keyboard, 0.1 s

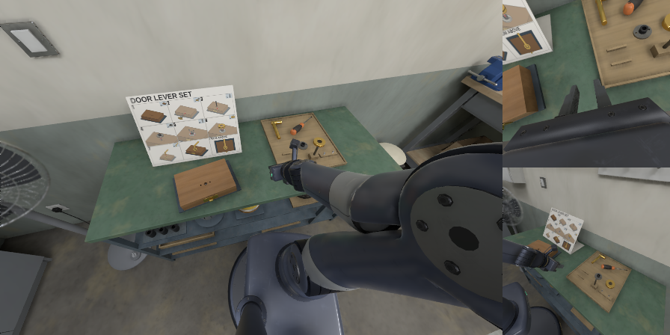R 105 531 372, -15 75 65, 97 -3 25, 30. Camera 1442, 0 82 57, 100 0 0

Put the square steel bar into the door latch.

> d25 r2 w11 i1
